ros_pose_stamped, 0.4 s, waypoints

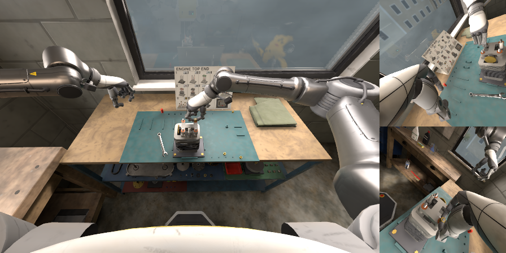R 557 -30 207, -1 1 -100, -18 98 1, 1, tips 18 39 122, 19 65 123, 7 46 76, -11 43 68. L 580 285 298, 0 0 -100, -81 58 0, 13, tips 16 -30 123, 18 -72 124, 7 -47 80, -11 -44 71. Base. Head 0 50. Camera 132 -1 669, 64 0 -77, 0 -100 0
right_pose: {position: {x: 0.5572, y: -0.0300, z: 0.2072}, orientation: {x: 0.089, y: -0.996, z: -0.006, w: 0.003}}
right_gripper: {position: 0.0007}
right_thumb: {thumb_x: 0.0178, thumb_y: 0.0387, thumb_z: 0.1217}
right_index: {index_x: 0.0186, index_y: 0.0647, index_z: 0.1234}
right_middle: {middle_x: 0.0065, middle_y: 0.0464, middle_z: 0.0764}
right_ring: {ring_x: -0.0107, ring_y: 0.0435, ring_z: 0.0683}
left_pose: {position: {x: 0.5798, y: 0.2851, z: 0.2977}, orientation: {x: 0.457, y: -0.889, z: -0.001, w: 0.001}}
left_gripper: {position: 0.0134}
left_thumb: {thumb_x: 0.0162, thumb_y: -0.0296, thumb_z: 0.1226}
left_index: {index_x: 0.0179, index_y: -0.0716, index_z: 0.1240}
left_middle: {middle_x: 0.0071, middle_y: -0.0467, middle_z: 0.0796}
left_ring: {ring_x: -0.0109, ring_y: -0.0436, ring_z: 0.0712}
base: {forward: 0.0000, left: 0.0000, turn_left: 0.000}
head: {pan: -0.002, tilt: 0.873}

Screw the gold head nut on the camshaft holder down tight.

right_pose: {position: {x: 0.5559, y: -0.0292, z: 0.2073}, orientation: {x: -0.304, y: -0.953, z: -0.012, w: -0.004}}
right_gripper: {position: 0.0000}
right_thumb: {thumb_x: 0.0179, thumb_y: 0.0439, thumb_z: 0.1199}
right_index: {index_x: 0.0196, index_y: 0.0566, index_z: 0.1203}
right_middle: {middle_x: 0.0066, middle_y: 0.0466, middle_z: 0.0718}
right_ring: {ring_x: -0.0107, ring_y: 0.0440, ring_z: 0.0635}
left_pose: {position: {x: 0.5808, y: 0.2870, z: 0.2966}, orientation: {x: 0.458, y: -0.889, z: -0.001, w: 0.002}}
left_gripper: {position: 0.0129}
left_thumb: {thumb_x: 0.0163, thumb_y: -0.0295, thumb_z: 0.1226}
left_index: {index_x: 0.0179, index_y: -0.0715, index_z: 0.1239}
left_middle: {middle_x: 0.0071, middle_y: -0.0468, middle_z: 0.0797}
base: {forward: 0.0000, left: 0.0001, turn_left: 0.000}
